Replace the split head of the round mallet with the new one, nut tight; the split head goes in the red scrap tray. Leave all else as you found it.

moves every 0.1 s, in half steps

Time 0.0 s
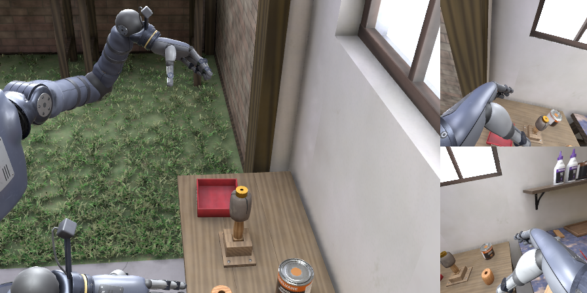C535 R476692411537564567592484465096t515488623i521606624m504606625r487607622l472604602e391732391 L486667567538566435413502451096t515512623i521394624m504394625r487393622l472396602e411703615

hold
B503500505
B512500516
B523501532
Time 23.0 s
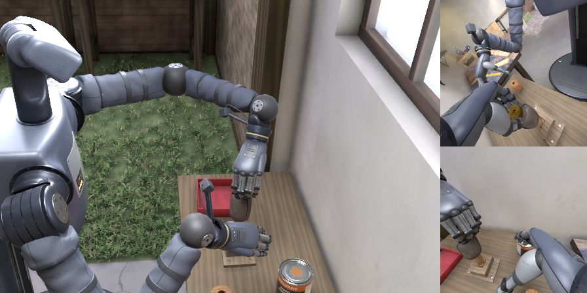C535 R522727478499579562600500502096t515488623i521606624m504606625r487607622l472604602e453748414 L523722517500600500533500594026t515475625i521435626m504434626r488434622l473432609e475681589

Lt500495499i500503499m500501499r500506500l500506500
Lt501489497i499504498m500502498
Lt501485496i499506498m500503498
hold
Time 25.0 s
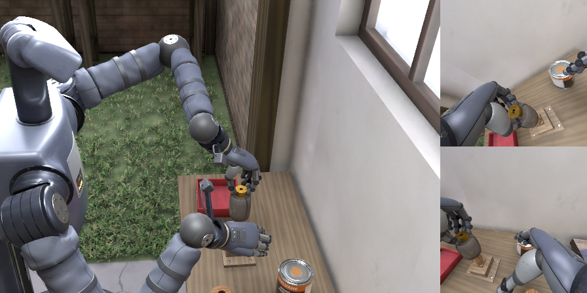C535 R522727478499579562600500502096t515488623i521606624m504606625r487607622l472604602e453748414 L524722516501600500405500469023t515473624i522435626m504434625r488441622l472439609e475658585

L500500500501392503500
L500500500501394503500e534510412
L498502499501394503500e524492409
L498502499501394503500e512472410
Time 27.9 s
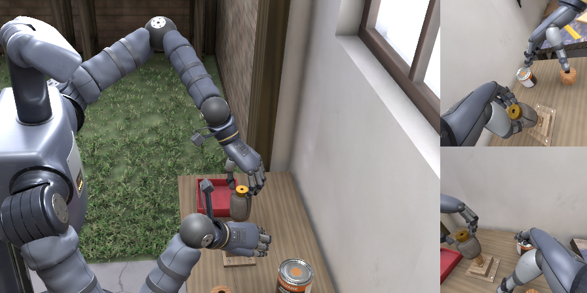C535 R522727478499579562600500502096t515488623i521606624m504606625r487607622l472604602e453748414 L523721516500600500421500562037t515480624i521427626m504427625r488426622l472425609e464650597

L501500503498566499500e504572527
L501500503500572500500e513606522
L500502504501576498500e520612506
L500502504501584498500e527600482
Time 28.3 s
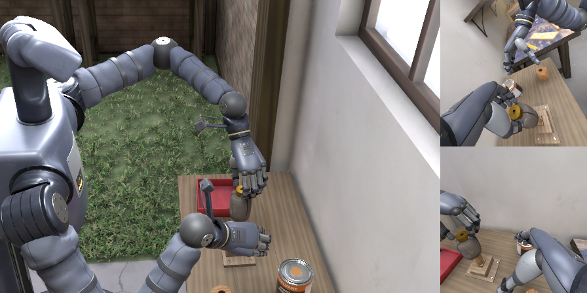C535 R522727478499579562600500502096t515488623i521606624m504606625r487607622l472604602e453748414 L523721517500600500463500593037t515480624i521427626m504427625r488426622l472425609e466669601

L501500503500594500500
L500500500498590499500
L501500498498572499500
L500500500501546498500
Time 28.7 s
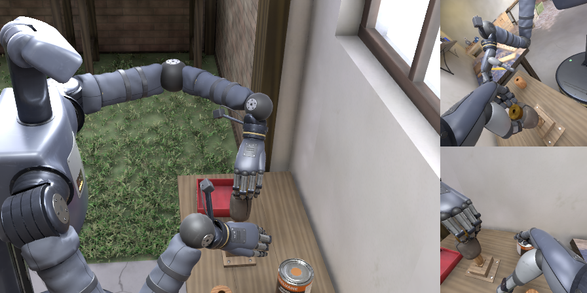C535 R522727478499579562600500502096t515488623i521606624m504606625r487607622l472604602e453749414 L523722517500600499525501597037t515480624i521427626m504427625r488426622l472425609e474680591

L500498500501520498500
hold
hold
hold
Lt500495500i500506500m500505500r500505500l500505500
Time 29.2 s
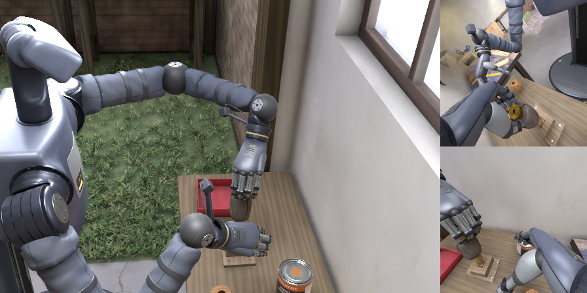C535 R522727478499579562600500502096t515488623i521606624m504606625r487607622l472604602e453749414 L523721517500600500533500594037t515480624i521427626m504427625r488426622l472425609e475680589

hold
L500500500t500495500i500506500m500505500r500505500
Lt500496500i500507500m500506500r500505500l500505500
Lt500501500i500502500m500505500r500505500l500505500
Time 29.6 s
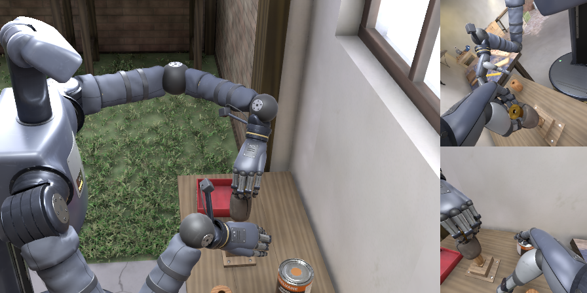C535 R522727478499579562600500502096t515488623i521606624m504606625r487607622l472604602e453749414 L523721517500600500533500594027t515475624i521433626m504432626r488432622l472430609e475680589

Lm500503500r500505500l500505500
Lt500494499i500504499m500500499r500506500l500506500
Lt501488498i500506498m500500499
hold
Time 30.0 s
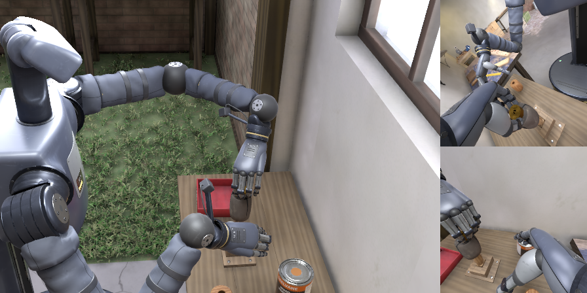C535 R522727478499579562600500502096t515488623i521606624m504606625r487607622l472604602e453749414 L523721517500600500533500594026t515475624i521434626m504434625r488439622l472437609e475680589

Li500507498m500503499r500502500l501502500
L500500500500488500500i500508498
L500500500500468500500
L500500500500442500500t501490497e474484543
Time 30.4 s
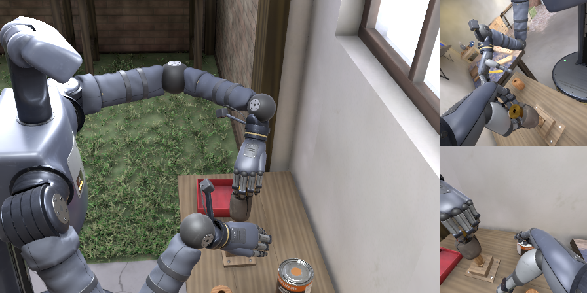C535 R522727478499579562600500502096t515488623i521606624m504606625r487607622l472604602e453749414 L523722517500600500523500597025t515474624i522434626m504434625r488441622l473439609e473680592

L500500500502418501500i499508498
L498500499500408500500t501488497i499509498e460458552
L498500499498412499500t501487497i499510498m500503499
L498500499499418502500t502487497
